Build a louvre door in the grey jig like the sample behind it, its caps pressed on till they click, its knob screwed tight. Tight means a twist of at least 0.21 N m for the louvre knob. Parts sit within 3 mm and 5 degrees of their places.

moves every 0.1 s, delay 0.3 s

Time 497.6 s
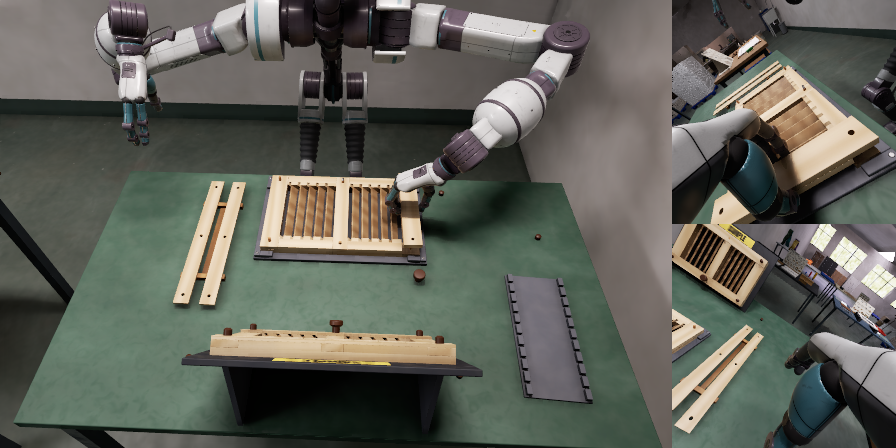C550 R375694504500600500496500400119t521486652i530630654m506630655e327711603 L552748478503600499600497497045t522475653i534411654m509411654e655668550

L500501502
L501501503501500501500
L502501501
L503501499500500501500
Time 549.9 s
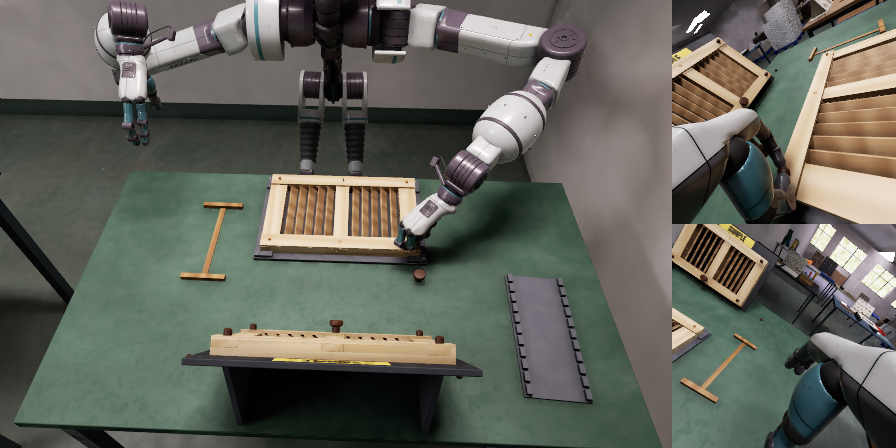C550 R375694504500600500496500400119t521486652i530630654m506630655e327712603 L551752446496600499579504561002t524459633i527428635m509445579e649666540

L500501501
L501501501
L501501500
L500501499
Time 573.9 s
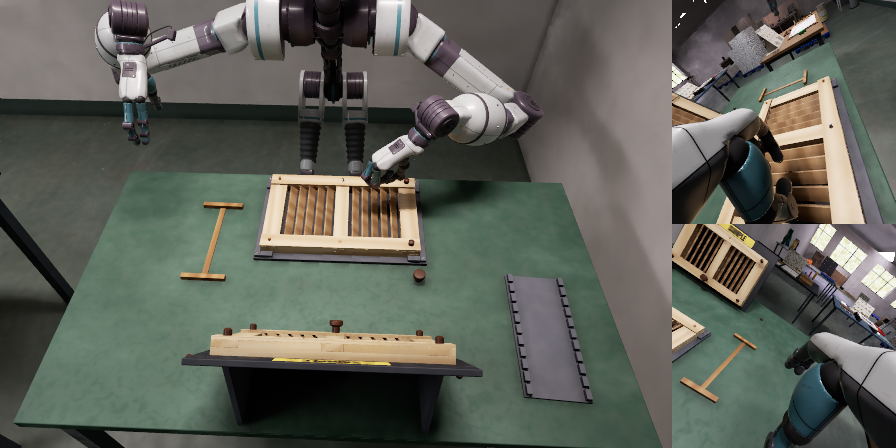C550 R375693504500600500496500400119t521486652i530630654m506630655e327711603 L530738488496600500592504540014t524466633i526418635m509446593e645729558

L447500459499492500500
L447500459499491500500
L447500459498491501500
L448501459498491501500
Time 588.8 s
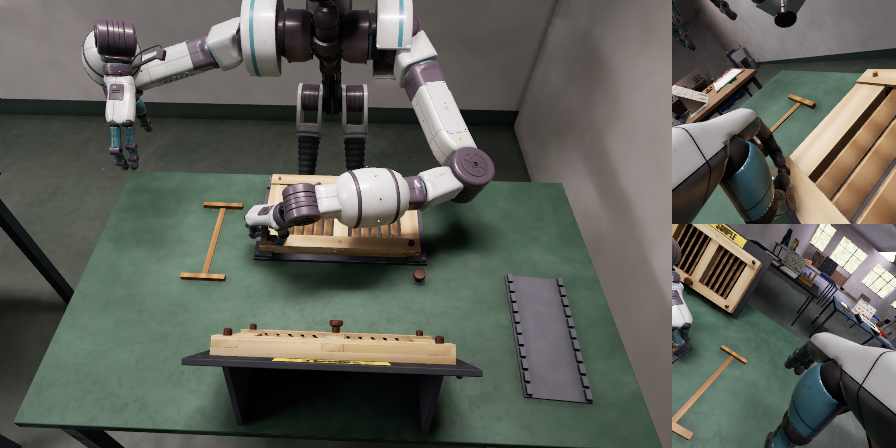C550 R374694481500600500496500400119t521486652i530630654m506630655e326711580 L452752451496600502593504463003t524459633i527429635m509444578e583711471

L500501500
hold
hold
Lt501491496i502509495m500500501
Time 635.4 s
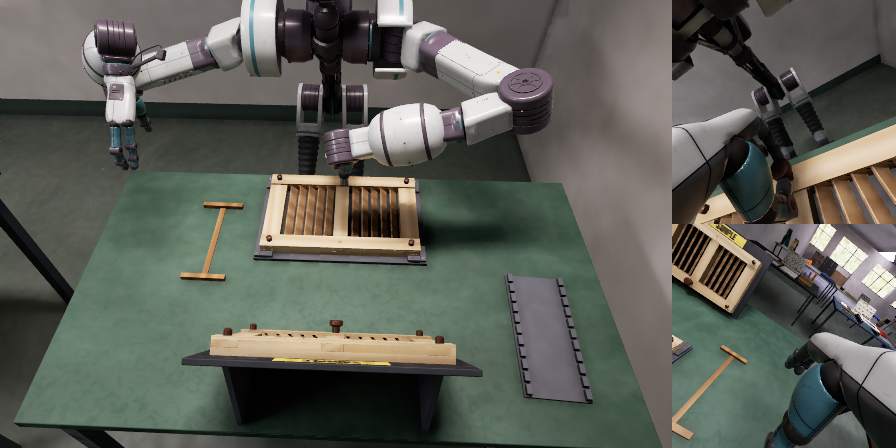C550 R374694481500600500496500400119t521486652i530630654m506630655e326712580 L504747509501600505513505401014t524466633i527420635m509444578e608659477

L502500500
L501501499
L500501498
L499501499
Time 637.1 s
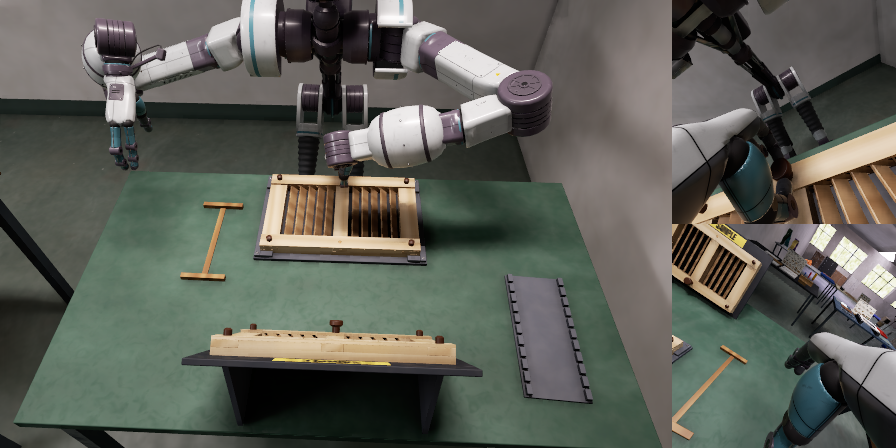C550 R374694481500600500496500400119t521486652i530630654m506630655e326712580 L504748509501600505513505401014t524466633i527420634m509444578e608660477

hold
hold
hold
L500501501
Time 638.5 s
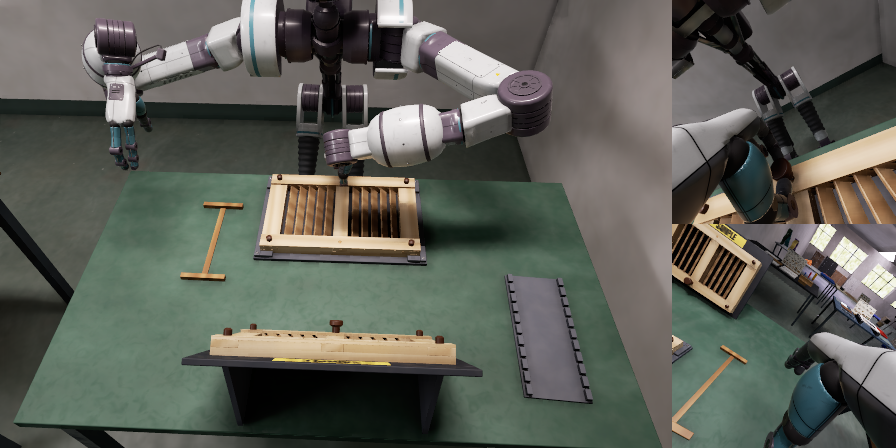C550 R374694481500600500496500400119t521486652i530630654m506630655e326712580 L504748510501600505514505401014t524466633i527420634m509444578e608660477

L500501498
hold
L499502500
L500502501
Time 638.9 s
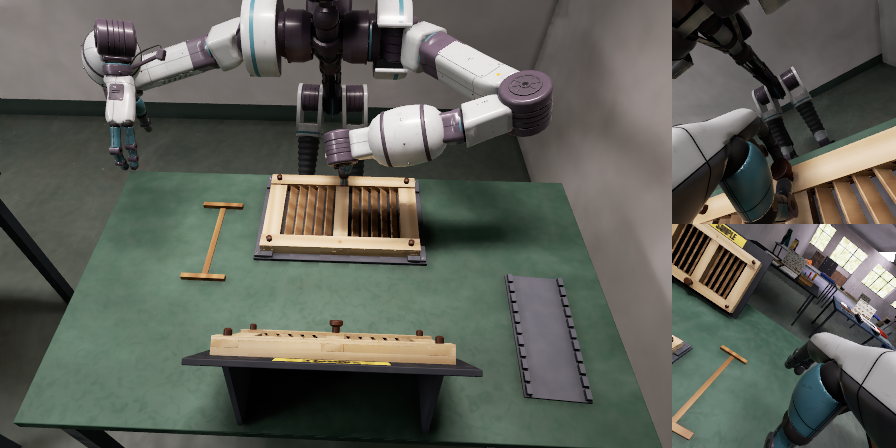C550 R374694481500600500496500400119t521486652i530630654m506630655e326712580 L504748510501600505514505401014t524466633i526420635m509444578e608660477

L500503501
L500503500
L500504500
L500503500
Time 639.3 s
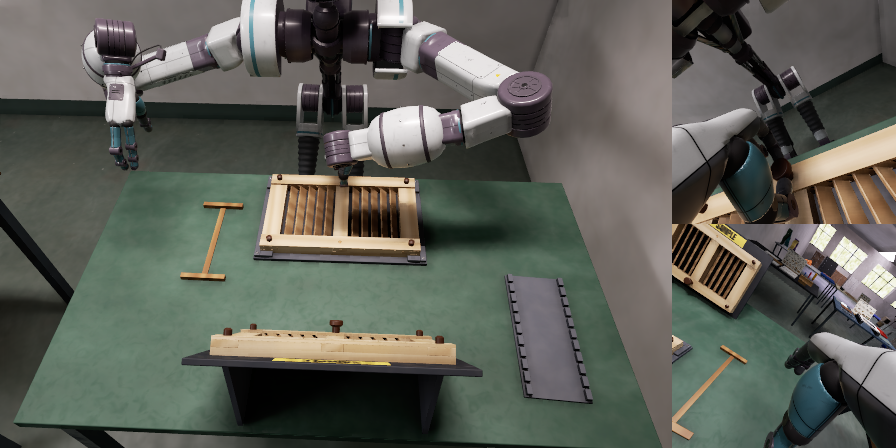C550 R374694481500600500496500400119t521486652i530630654m506630655e326712580 L504748510501600505514505401014t525466633i526420635m509444578e608661477

hold
L500500500
hold
hold
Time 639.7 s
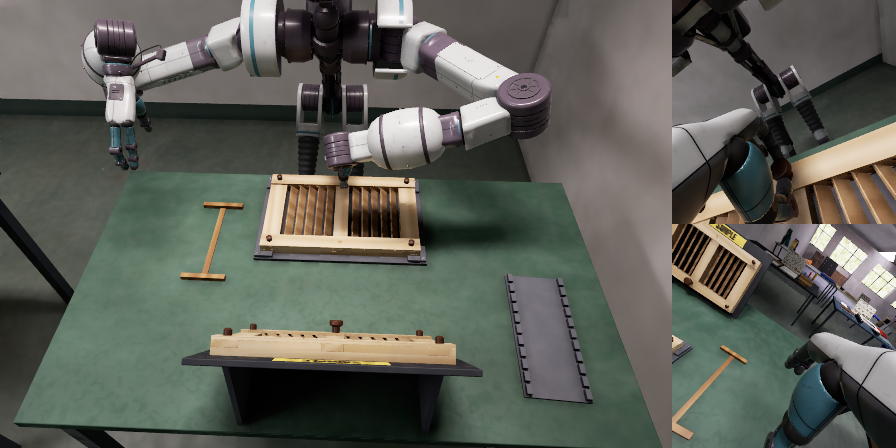C550 R374694481500600500496500400119t521486652i530630654m506630655e326712580 L504750510501600505514505401014t525466633i526420635m509444578e608662477

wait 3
Lt501495498i501504498m500500501
Lt500501500i500497500m500500502
Lt500503500i500495500m500500503
Lm500500504
hold
Lm500500503
hold
Lt500498500i500503500m500500502
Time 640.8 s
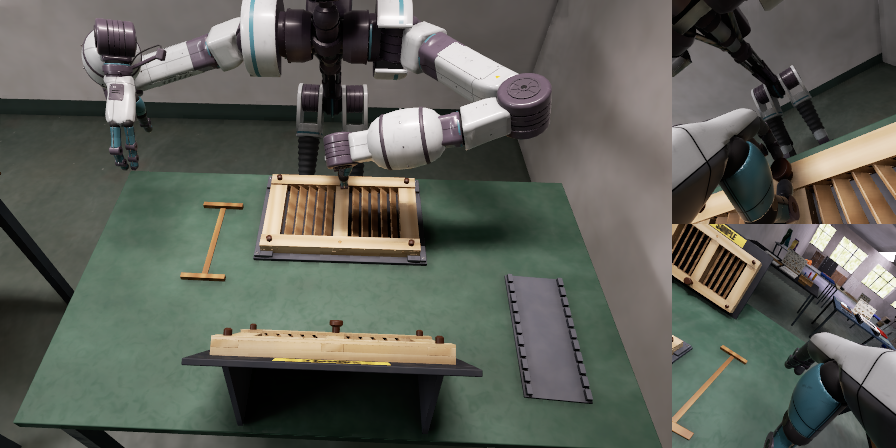C550 R374694481500600500496500400119t521486652i530630654m506630655e326712580 L504750510501600505514505401019t525469633i526415635m509444582e608662477

Lt500494499i500507499
Lt501491498i501510498
Lt499491498i501509498m500500501
Li502508498
Lt497492498i503508498
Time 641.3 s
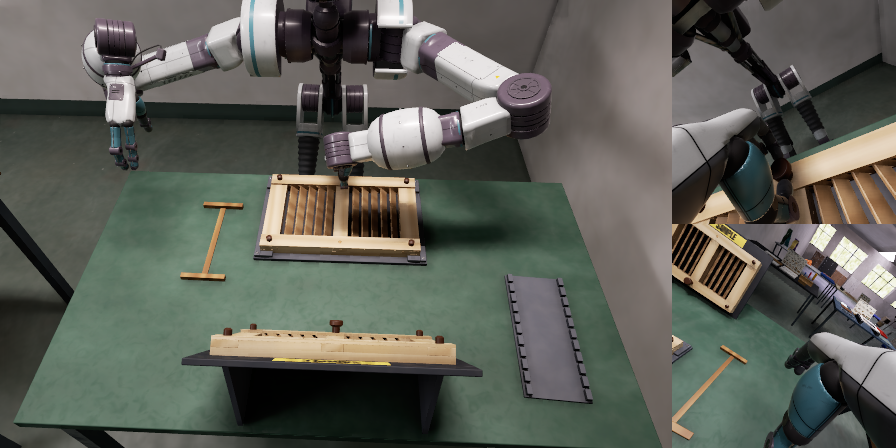C550 R374694481500600500496500400119t521486652i530630654m506630655e326712580 L504750510501600505514505401016t525468633i526418635m509444585e608662477

Lt496492498i504508497
Lt495491498i505509497m500500501
Lt495490498i505510497
Lt495489498i505510497
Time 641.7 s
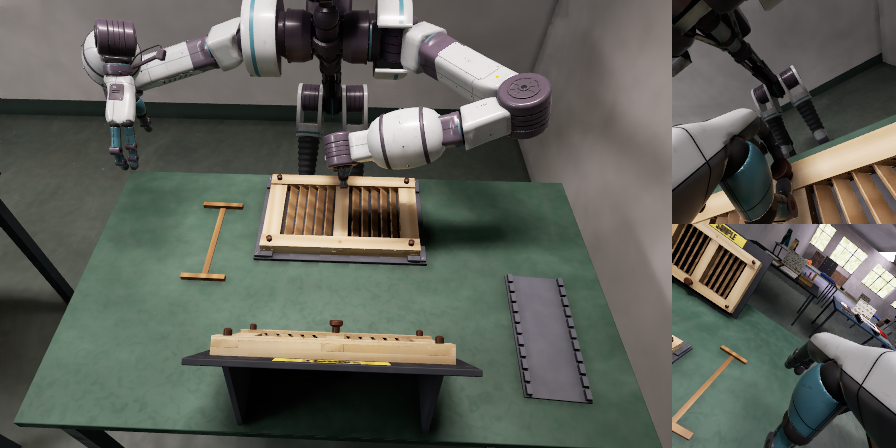C550 R374694481500600500496500400119t521486652i530630654m506630655e326712580 L504750510501600505514505401014t523466634i528420636m509444586e608662477

Lt496488498i503510497
Li501510497
Lt497497500i503503500
Lt496501500i503499500
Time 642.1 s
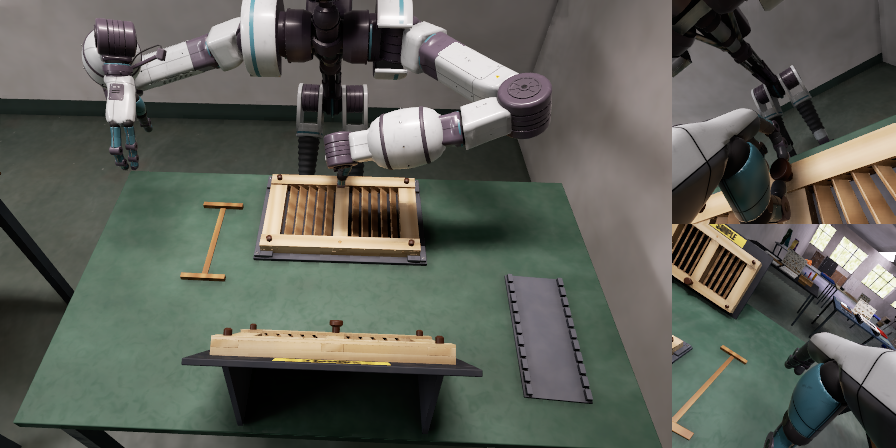C550 R374694481500600500496500400119t521486652i530630654m506630655e326712580 L504750510501600505514505401011t516464634i535422636m509444586e608662477

Lt496503500i503497500
Lt499504499i500496499
Lt506505499i494494499
Lt513505500i488493500
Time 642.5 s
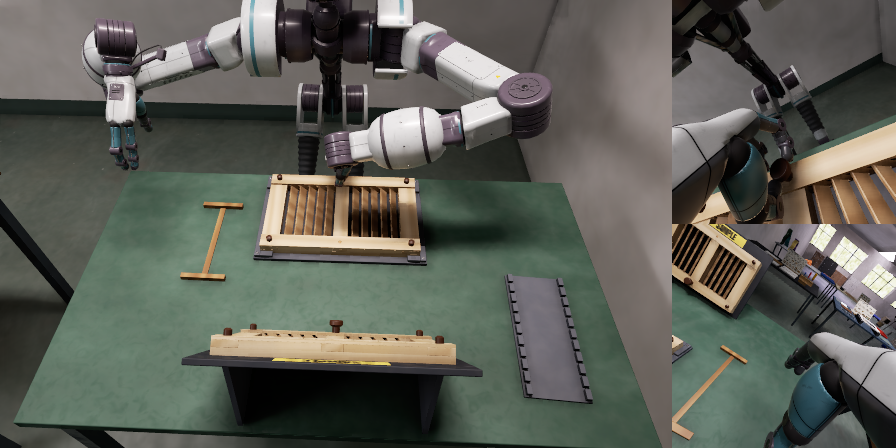C550 R374694481500600500496500400119t521486652i530630654m506630655e326712580 L504750510500600505514505401006t509461634i542425636m509444586e608661477

Lt516504500i486495500
Lt512502500i490499500
Lt506497499i495504499
Lt502493498i499509498
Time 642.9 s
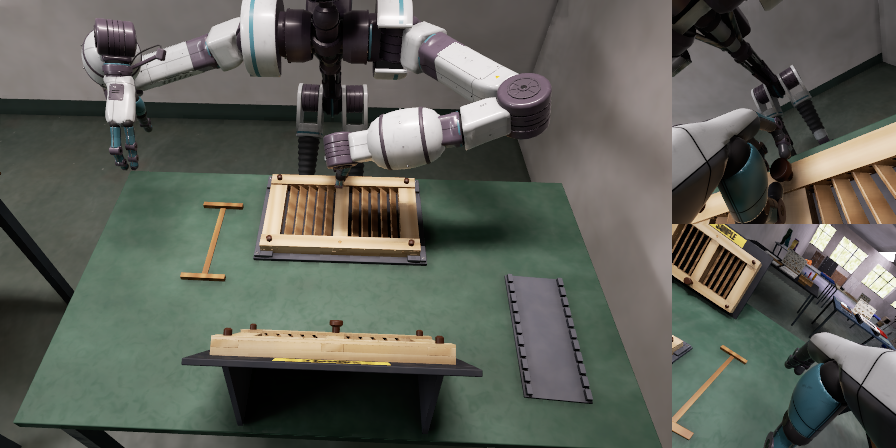C550 R374694481500600500496500400119t521486652i530630654m506630655e326712580 L504750510501600505514505401015t513466633i537418635m509444586e608662477

Lt501491498i500510498
Lt499492498i501508498
Lt498492498i503508498
Lt496492498i504508498
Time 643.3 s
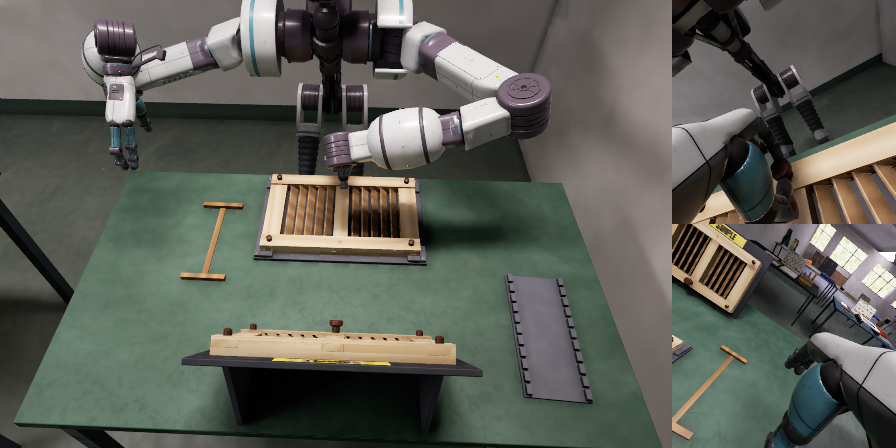C550 R374694481500600500496500400119t521486652i530630654m506630655e326712580 L504750510501600505514505401015t524467633i527419635m509444586e608662477

Lt496491498i505508497
Lt495490498i505509497
Lt495489498i504510497
Lt496489498i504510497
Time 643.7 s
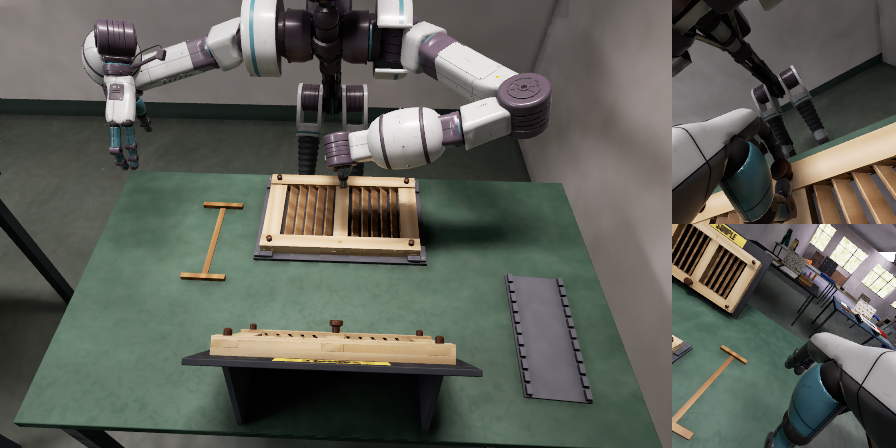C550 R374694481500600500496500400119t521486652i530630654m506630655e326712580 L504750510501600505514505401013t522466633i529420636m509444586e608662477

Lt498489498i502510497
Lt499490498
Lt496499500i502501500
Lt496502500i503497500
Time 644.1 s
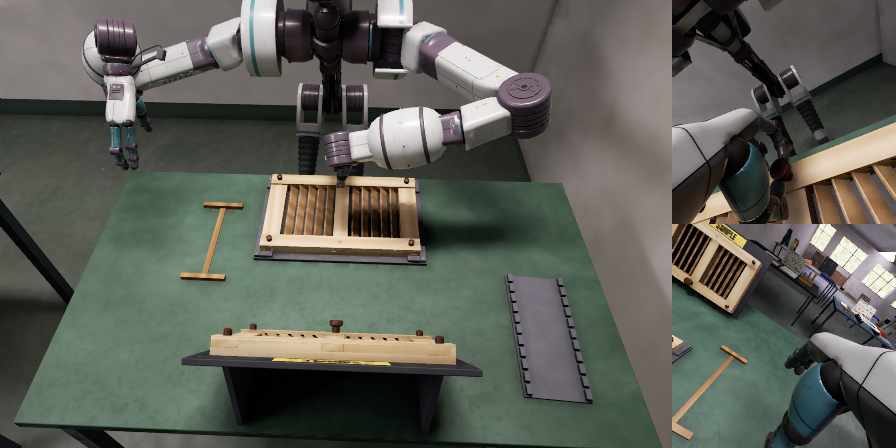C550 R374694481500600500496500400119t521486652i530630654m506630655e326712580 L504750510501600505514505401009t513463634i537423636m509444586e608662477

Lt497504500
Lt503505500i497494500
Lt511505500i491493500
Lt516505500i486494500
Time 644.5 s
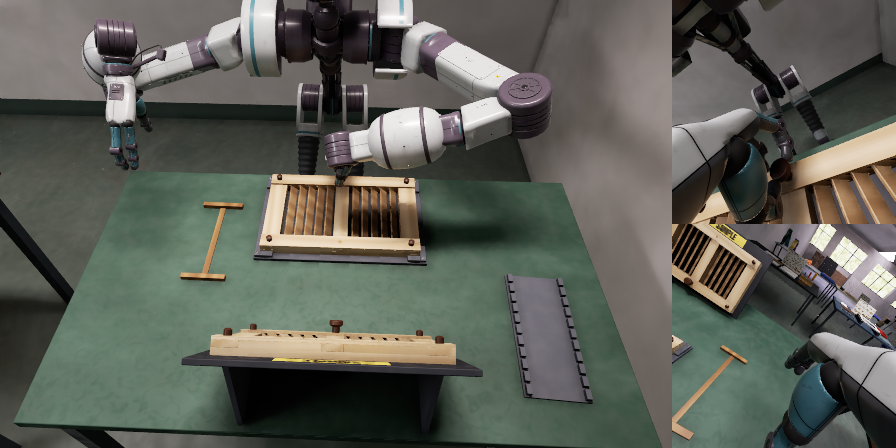C550 R374694481500600500496500400119t521486652i530630654m506630655e326712580 L504750510500600505514505401006t508461634i542424636m509444586e608662477

Lt514503499i488497499
Lt508499499i493502499
Lt503495498i497507498
Lt501491498i500510498
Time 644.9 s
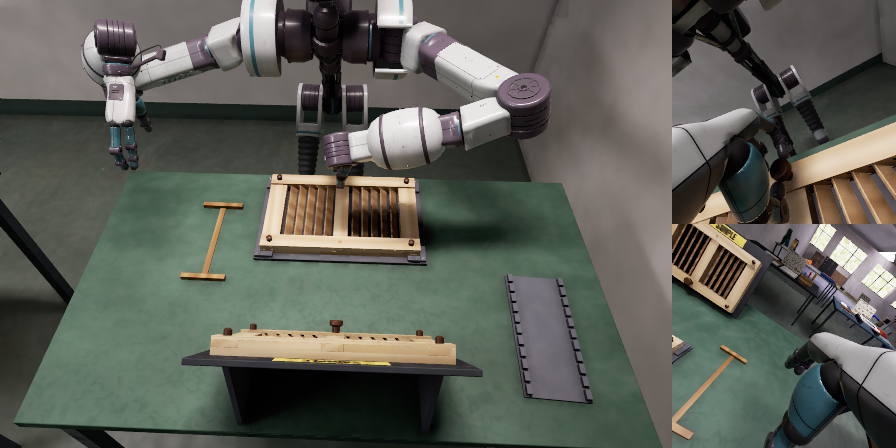C550 R374694481500600500496500400119t521486652i530630654m506630655e326712580 L504750510501600505514505401016t517467634i534417636m509444586e608662477

Lt499492498i501509498
Lt498492498i502508498
Lt497492498i503508498
Lt496491498i504508498
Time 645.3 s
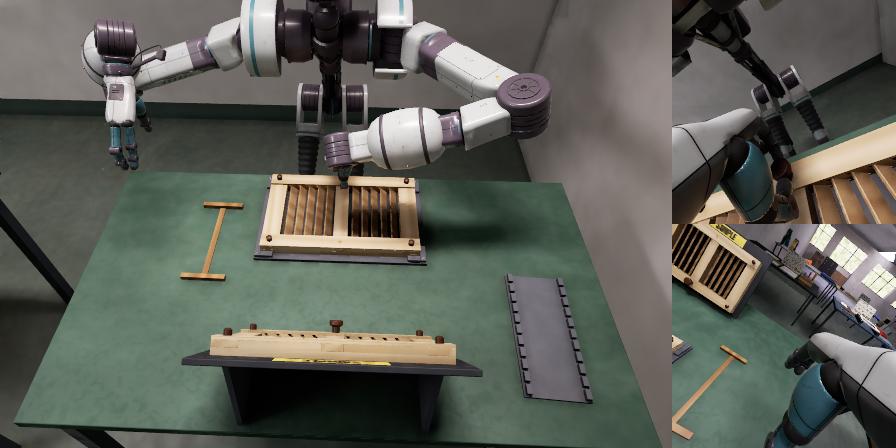C550 R374694481500600500496500400119t521486652i530630654m506630655e326712580 L504750510501600505514505401014t524466633i526419635m509444586e608662477

Lt495491498i505509498
Lt495490498i505510497
Lt496489498i505510497
Lt497489498i503510497
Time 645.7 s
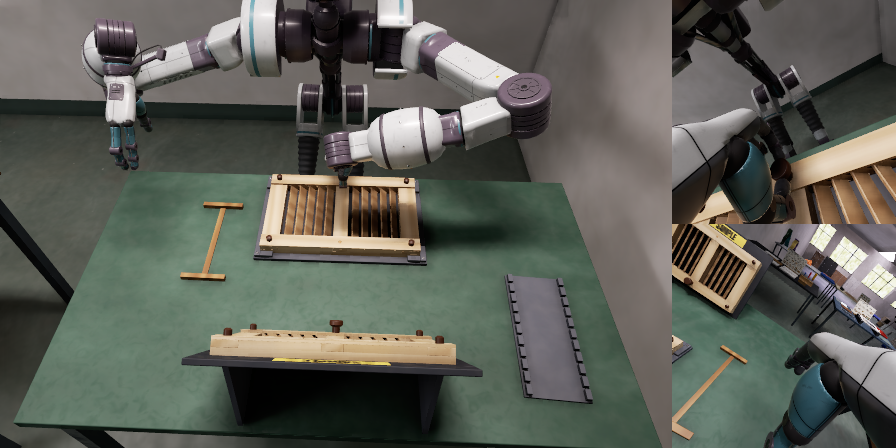C550 R374694481500600500496500400119t521486652i530630654m506630655e326712580 L504750510501600505514505401013t521465633i529420636m509444586e608662477

Lt499489498
Lt496498500i502502500
Lt496501500i503498500
Lt496503500i503497500
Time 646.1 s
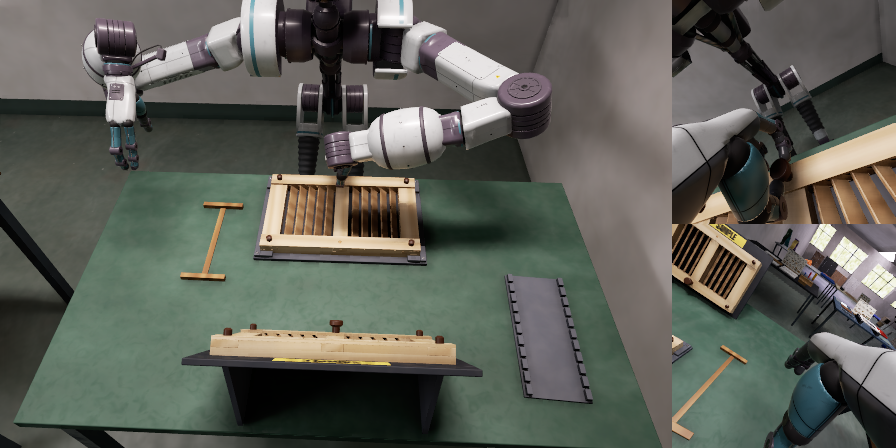C550 R374694481500600500496500400119t521486652i530630654m506630655e326712580 L504750510501600505514505401007t512462633i539424635m509444586e608662477

Lt501504500i500495500
Lt508505500i493494500
Lt514505500i487493500
Lt515504500i486495500
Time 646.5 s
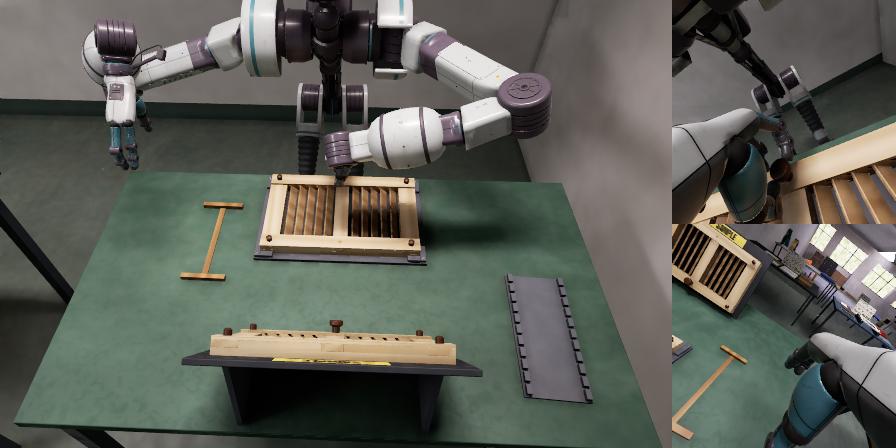C550 R374694481500600500496500400119t521486652i530630654m506630655e326712580 L504750510501600505514505401007t507462634i543424636m509444586e608662477

Lt510501499i491500499
Lt505497499i496505499
Lt502492498i499510498
Lt500491498i501510498
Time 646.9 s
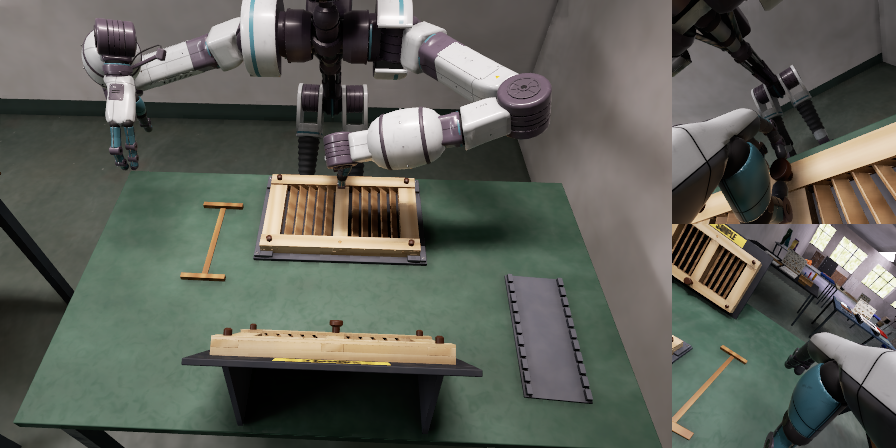C550 R374694481500600500496500400119t521486652i530630654m506630655e326712580 L504750510501600505514505401017t520467634i531416636m509444586e608662477

Lt499492498
Lt498492498i503508497
Lt497492498i504508497
Lt495491497i505509497
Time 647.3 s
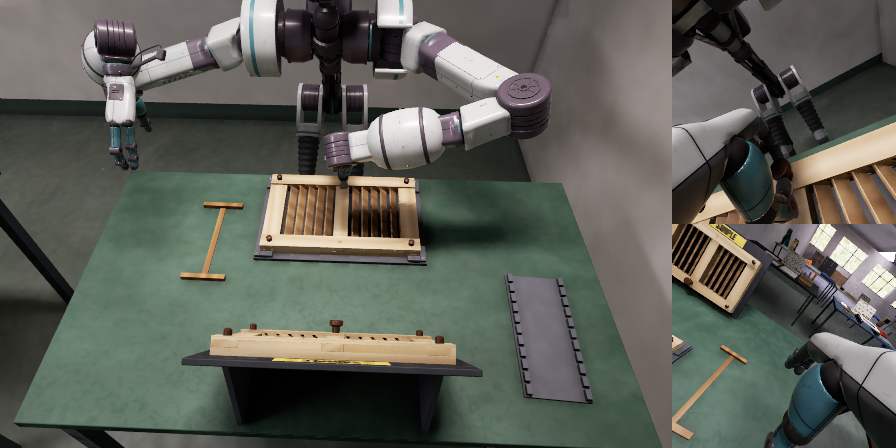C550 R374694481500600500496500400119t521486652i530630654m506630655e326712580 L504750510501600505514505401014t524466633i526420635m509444586e608662477

Lt495490497i505509497
Lt495489498i504510497
Lt496489498i503510497
Lt498489498i502510497
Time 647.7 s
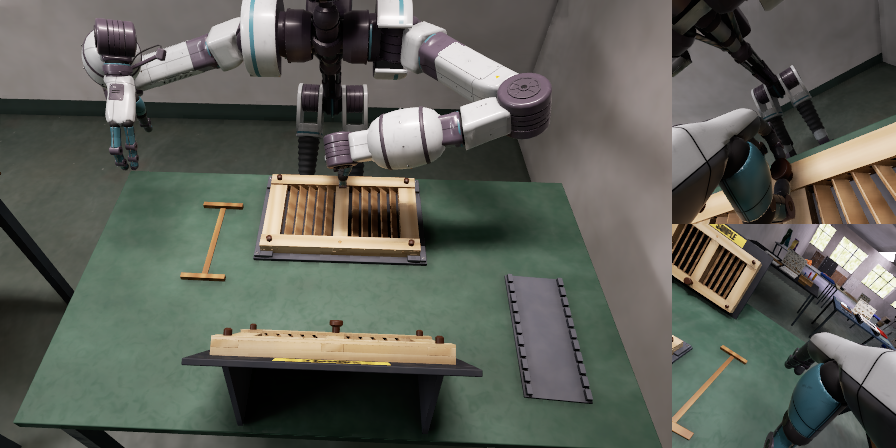C550 R374694481500600500496500400119t521486652i530630654m506630655e326712580 L504750510501600505514505401013t520465634i531420636m509444586e608662477

Lt496497500i503503500
Lt496500500i503500500
Lt496502500i503497500
Lt499503500i502497500
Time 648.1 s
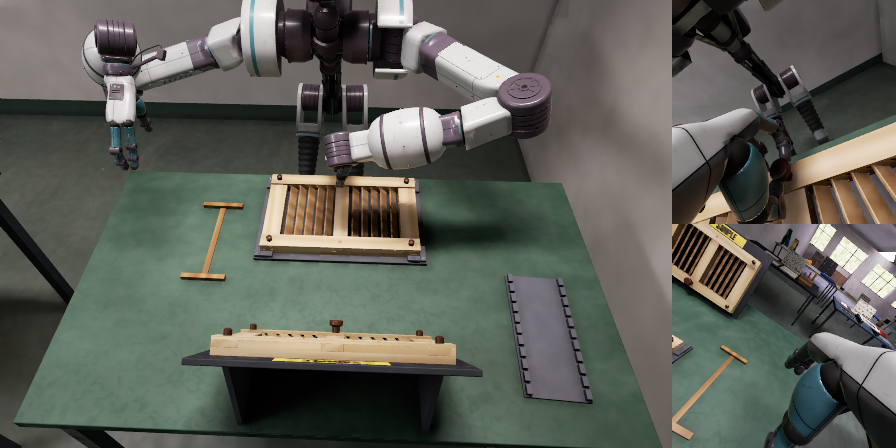C550 R374694481500600500496500400119t521486652i530630654m506630655e326712580 L504750510501600505514505401007t511461633i539424636m509444586e608662477

Lt505505500i496494500
Lt512506500i489493500
Lt515505500i485494500
Lt512502499i488498499
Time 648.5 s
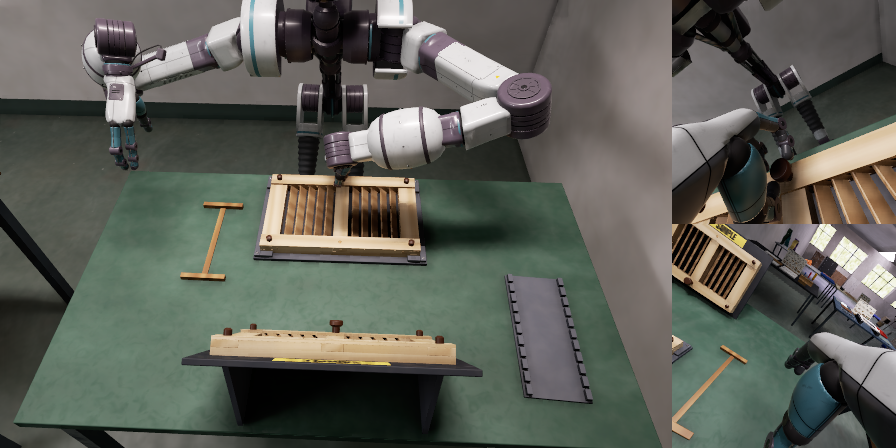C550 R374694481500600500496500400119t521486652i530630654m506630655e326712580 L504750510501600505514505401008t507462634i543423636m509444586e608662477

Lt507498499i494503499
Lt503494498i499508498
Lt501491498i500510498
Lt499492498i501509498
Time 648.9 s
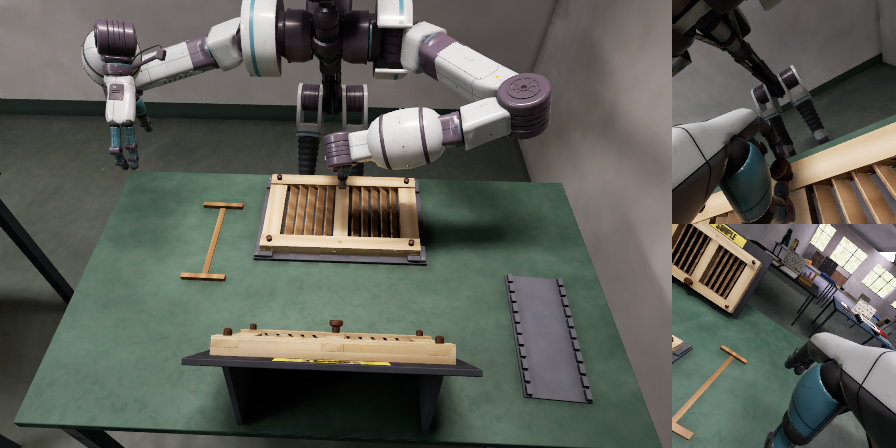C550 R374694481500600500496500400119t521486652i530630654m506630655e326712580 L504750510501600505514505401018t522468633i528416636m509444586e608662477

Li502508498
Lt497492498i504508497
Lt496491498i505508497
Lt495491498i505509497
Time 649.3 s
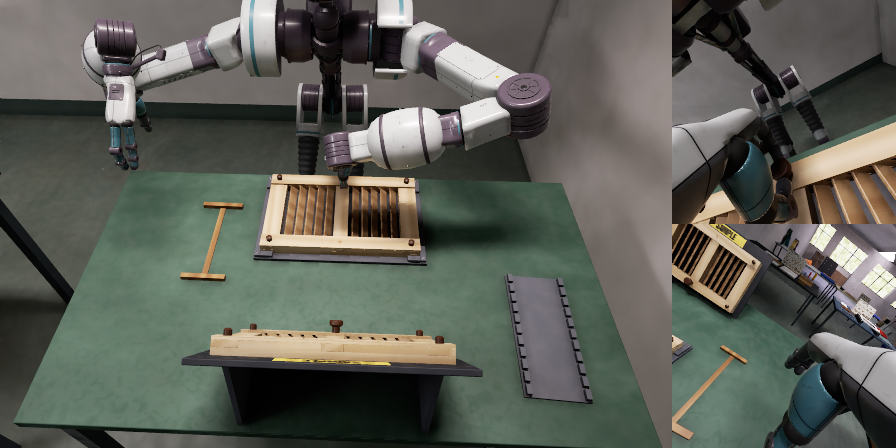C550 R374694481500600500496500400119t521486652i530630654m506630655e326712580 L504750510501600505514505401014t524466633i526420635m509444586e608662477

Lt495490498i505510497
Lt496489498i504510497
Lt497489498i502510497
Lt499489498i500509497
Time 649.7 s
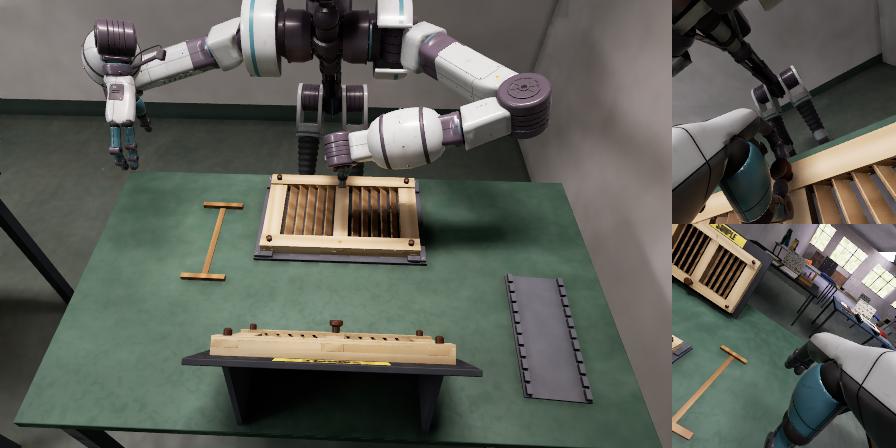C550 R374694481500600500496500400119t521486652i530630654m506630655e326712580 L504750510501600505514505401012t518465633i532421636m509444586e608662477

Lt497499500i503501500
Lt496502500i503498500
Lt497503500i503497500
Lt501504500i498495500
